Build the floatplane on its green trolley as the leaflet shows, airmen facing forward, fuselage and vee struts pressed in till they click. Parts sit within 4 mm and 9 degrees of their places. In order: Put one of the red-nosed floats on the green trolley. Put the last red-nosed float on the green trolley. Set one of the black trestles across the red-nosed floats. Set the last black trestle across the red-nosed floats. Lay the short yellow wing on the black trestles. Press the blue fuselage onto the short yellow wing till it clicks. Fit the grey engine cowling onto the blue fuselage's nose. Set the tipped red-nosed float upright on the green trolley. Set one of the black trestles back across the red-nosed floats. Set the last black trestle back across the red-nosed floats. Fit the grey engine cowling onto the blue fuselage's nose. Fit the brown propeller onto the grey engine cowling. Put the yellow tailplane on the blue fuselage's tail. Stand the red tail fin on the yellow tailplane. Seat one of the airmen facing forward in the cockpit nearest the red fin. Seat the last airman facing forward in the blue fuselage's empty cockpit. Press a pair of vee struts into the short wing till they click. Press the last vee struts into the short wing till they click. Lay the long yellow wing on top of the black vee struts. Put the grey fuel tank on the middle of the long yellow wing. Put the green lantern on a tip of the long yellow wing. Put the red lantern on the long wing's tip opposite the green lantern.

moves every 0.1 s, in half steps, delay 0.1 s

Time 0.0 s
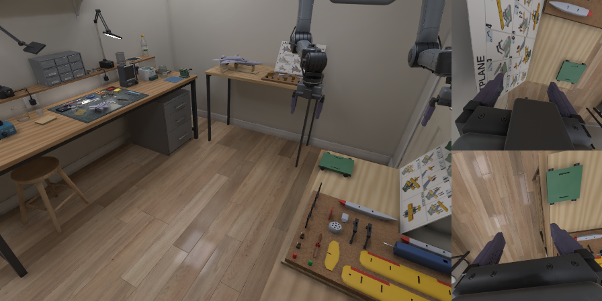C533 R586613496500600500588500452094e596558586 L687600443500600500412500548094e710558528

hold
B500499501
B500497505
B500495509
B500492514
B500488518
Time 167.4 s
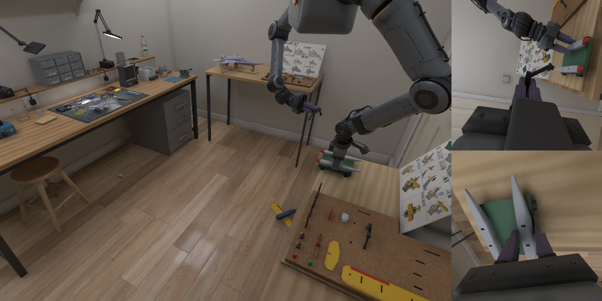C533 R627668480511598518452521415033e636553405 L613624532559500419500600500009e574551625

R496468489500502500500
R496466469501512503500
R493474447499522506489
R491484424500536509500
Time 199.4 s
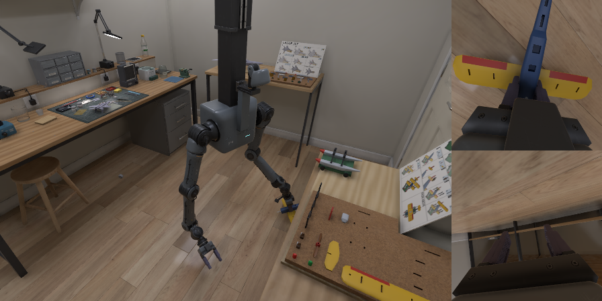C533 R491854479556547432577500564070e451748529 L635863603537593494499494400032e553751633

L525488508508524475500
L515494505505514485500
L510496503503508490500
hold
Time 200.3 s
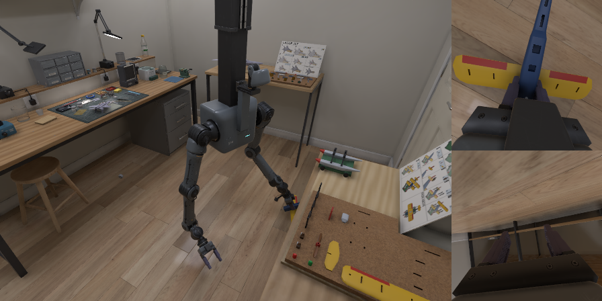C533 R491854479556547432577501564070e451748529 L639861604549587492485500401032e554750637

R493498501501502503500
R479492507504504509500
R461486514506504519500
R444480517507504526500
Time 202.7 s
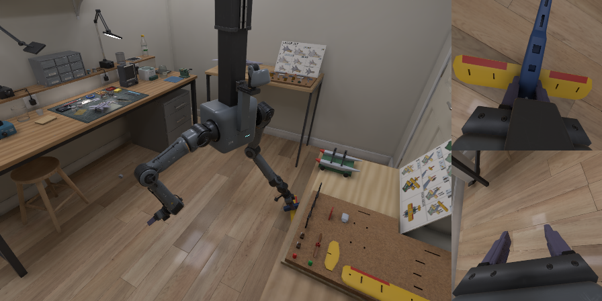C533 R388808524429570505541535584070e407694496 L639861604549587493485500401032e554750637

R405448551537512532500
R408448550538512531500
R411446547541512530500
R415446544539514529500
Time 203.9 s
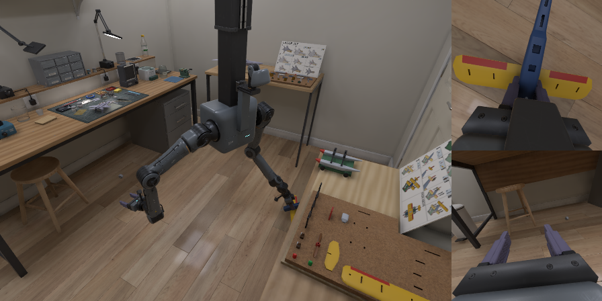C533 R347783546415514550551500586070e406702501 L639861604549587493485500401032e554750637

hold
hold
hold
R501502498
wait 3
R505488512503502504500e505502494 L489486495503502504500
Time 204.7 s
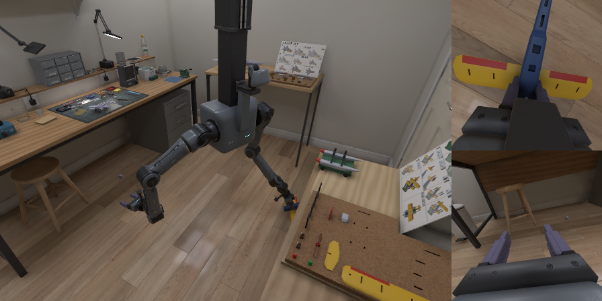C533 R347783546415514550551500586070e406702501 L639861604549587493485500401032e554750637

R514474525506506510500e513506488 L479474489504506509500
R522464536510508512500e522510480 L469464486507510513500
R528458543511508514500e529512474 L464456482508512515500
R531450549512510517500e534516472 L457448478509512518500
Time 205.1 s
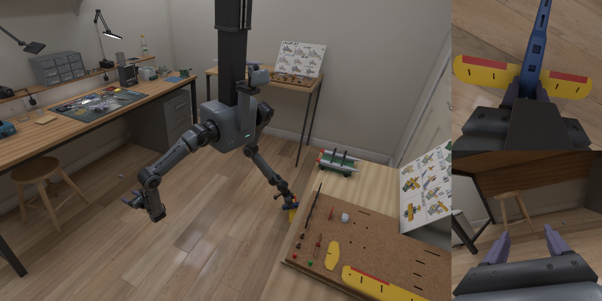C533 R350778551416507554554499584070e409703498 L635856602544590493481502402032e549749639

R537438559514512521500e536518473 L448434474509516522500
R543428566518512522500e535522480 L439426469510520525500
R544424569519514525500e531524487 L435422469511522528500
R544426569519514525500e527526496 L437422470508520529500
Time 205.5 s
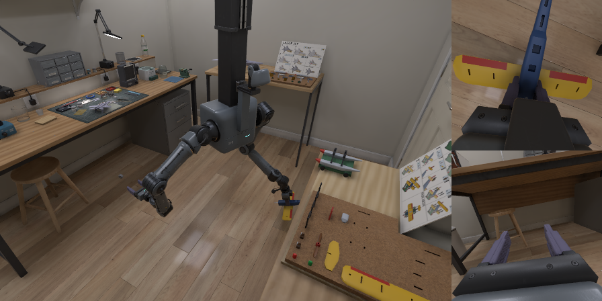C533 R359763565422487561561499579070e418708492 L621840595525597496466505406032e541746645

R544430567517514524500e520524501 L441426470506520528500
R539436560516514522500e512520506 L446434473506518523500
R530450547512510517500e507516508 L457448478506514519500
R521464533508508511500 L470464485504510515500
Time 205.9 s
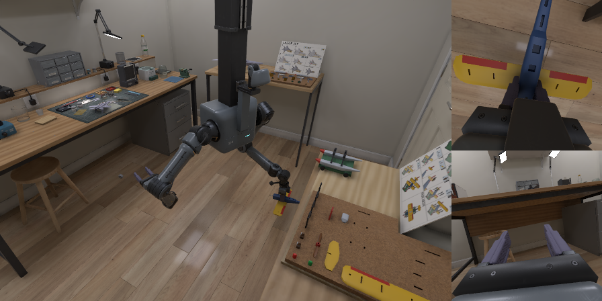C533 R368748579432466565569501572070e421713493 L608824590506600499453502412032e539744647

R512480520505506507500 L483478489500506509500
R506490510 L490488493500504504500
hold
hold
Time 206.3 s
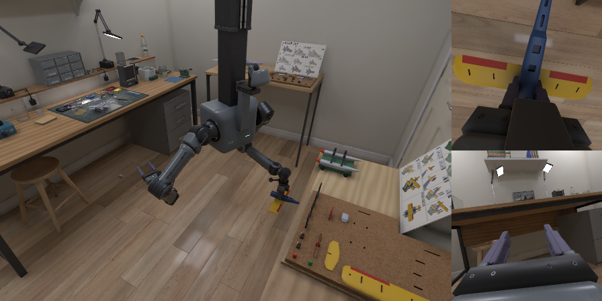C533 R371744583435461566571502570070e421713494 L605820588500600500449500414032e538744646

hold
hold
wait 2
R502504501
R505510503499500497500
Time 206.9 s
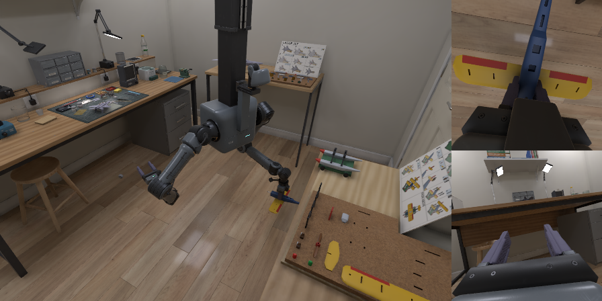C533 R371744583436461566571502570070e421714494 L605820588500600500448500414032e538744646

R512520504496500494500
R517532506494498490500
R523544507491498487500e497504505
R529552508488500483500e495502506
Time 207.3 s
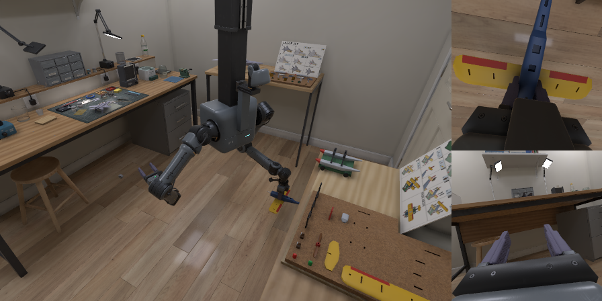C533 R374750584433467567570500571070e422715494 L605820588500600500448500414032e538744646

R533560510485500481500e497502505
R541570507481500479500e499504506
R551576506479500476500e499506506
R562584502475500474500e499506506
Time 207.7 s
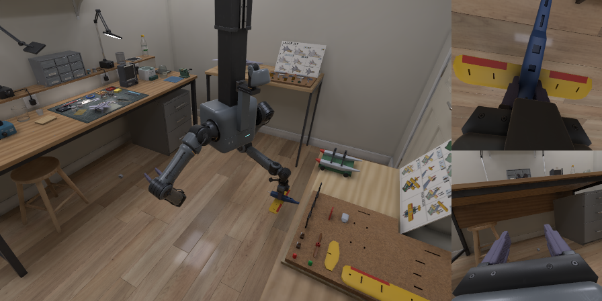C533 R381762586430483569570499571070e422716495 L605820588500600500448500414032e538744646

R572592499471502474500e497508510
R582594492469504473500e497508510
R593596484465506471500e497506510
R606598473462508469500e497506510
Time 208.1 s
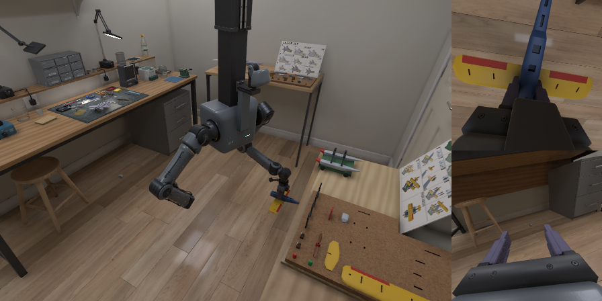C533 R397782585430513570571499570070e421717497 L605820588500600500448500414032e538744646

R617598463459512470500e497508510
R631592454457516469500e497508510
R645588443459518466500e496508512
R660580431460522464500e498508513
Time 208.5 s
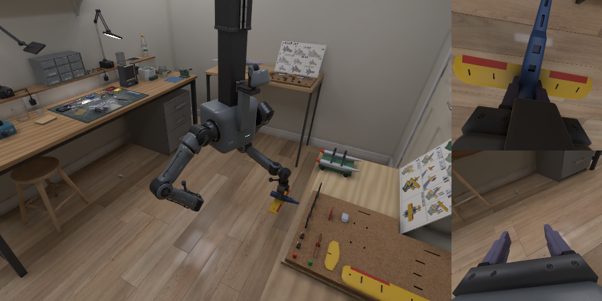C533 R423803577443549566577504563070e421719499 L605820588500600500448500414032e538745646

R673570419461528462500e498508513
R683558409463530459500e498508513
R687542400465528453500e498512517
R684526393467524450500e495514522
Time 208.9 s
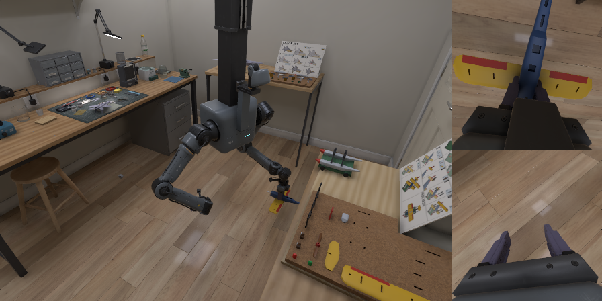C533 R461819560474579555588496547070e421722502 L605820588500600500448500414032e538744646

R673512393467520450500e494516530
R654502394467514450500e491520540
R630494398464506452500e485520551
R599492402462502460500e484520559
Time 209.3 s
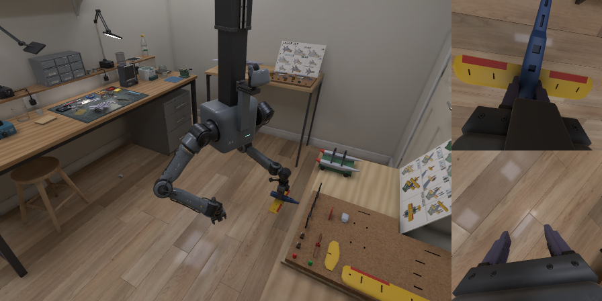C533 R499823535514593534589473537070e421726509 L605820588500600500448500414032e538744646

R565492407463500470500e483516561
R536494411464500477500e483512561
R512494414464500486500e482508558
R491496417465500494500e483506556
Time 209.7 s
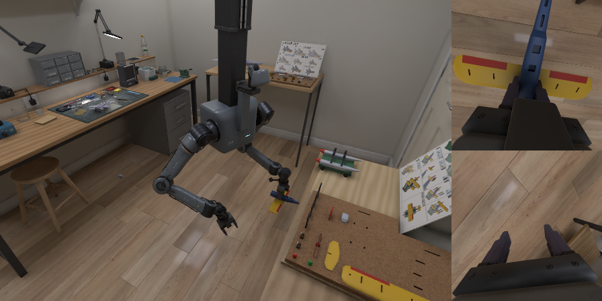C533 R515821514536593508582464545070e418730521 L605820588500600500448500414032e538744646

R474498422467500499500e485502555
R464500430470500505500e486500554
R454500436473500509500e488500550
R448500443477502511500e488498546
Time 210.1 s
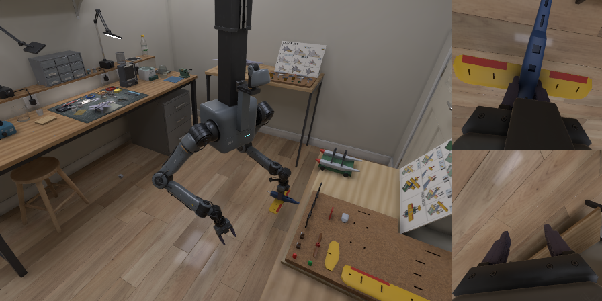C533 R508820494536592483582478552070e414731535 L605820588500600500448500414032e538744646

R445498450479502510500e489496539
R446498457483502512500e490494533
R450500466487502512500e493496528
R457500474488502510500e495496524
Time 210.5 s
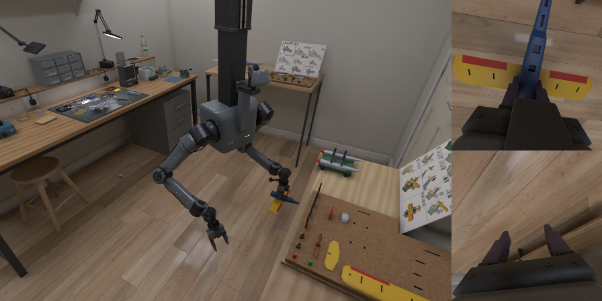C533 R498820484529591471584491553070e412730541 L605820588500600500448500414032e538744646

R467498481491500509500e495496518
R477498488495500506500e498498513
R488500492
R496500496
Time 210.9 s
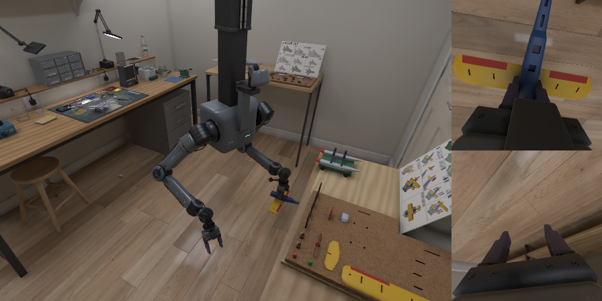C533 R490819480523591465584499553070e411729546 L605820588500600500448500414032e538744646

hold
hold
hold
hold
hold
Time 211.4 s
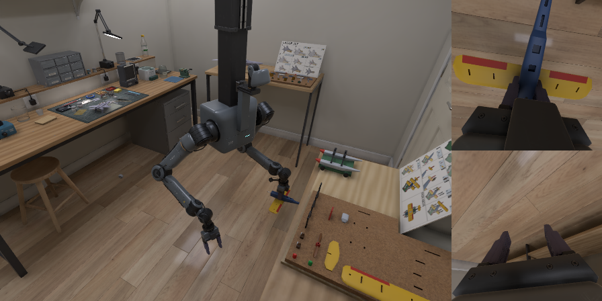C533 R489819479523591464585500553070e411729546 L605820588500600500448500414032e538744646

R502500501
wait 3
B501499499
B501497495
B502495490
R496498498 B503492486
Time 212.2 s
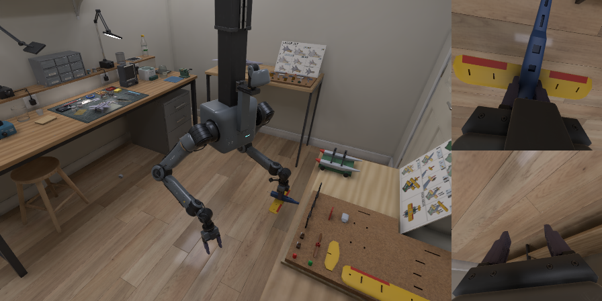C533 R489819479523591464585499553070e411729546 L605820587500600500448500415032e538744645

B504489481
B505486476
B505483471
B506480467
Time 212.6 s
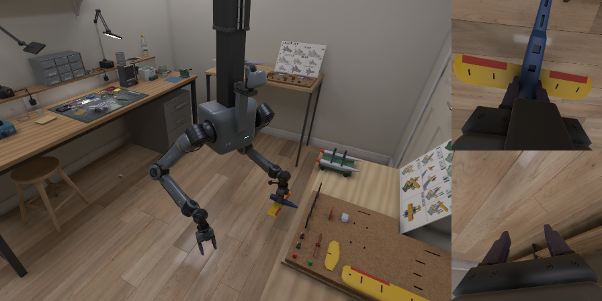C533 R479819477521591463588499548070e405729547 L602820577500600500443500418032e539744639

B507478463
B508476458
B508474454
B509471450
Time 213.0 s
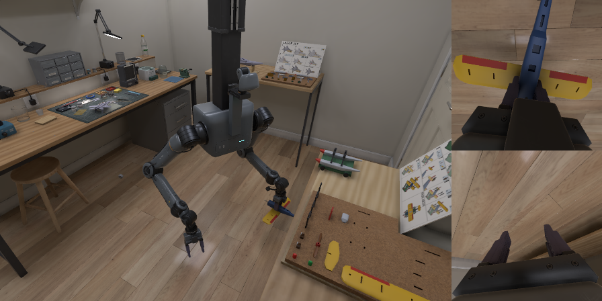C533 R460819473516591461593499537070e395729552 L593820559500600500434500425032e538745628

B509469446
B510467443
B510465440
B511463436
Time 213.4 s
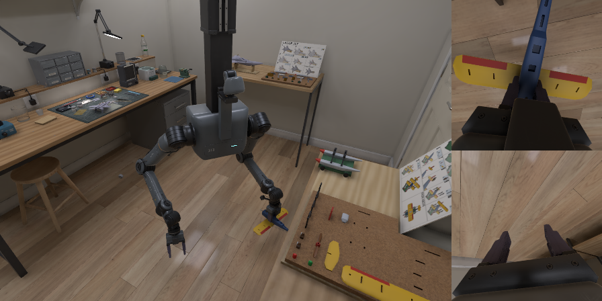C533 R433819471510591459598499522070e382729560 L579820534500600500422500437032e536745611

B511461433
B512459430
B512458428
B512457425
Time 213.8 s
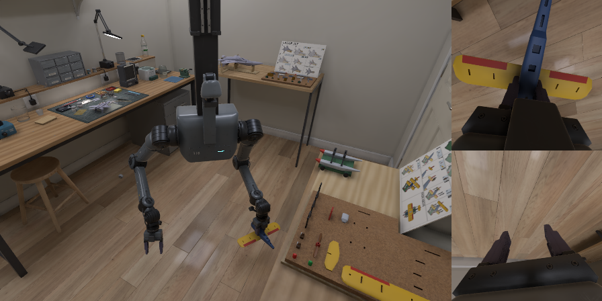C533 R399819475501591458600499501070e367729573 L554820507500600500411500454032e528745591

B512455423
B513454421
B513453420
B513452419
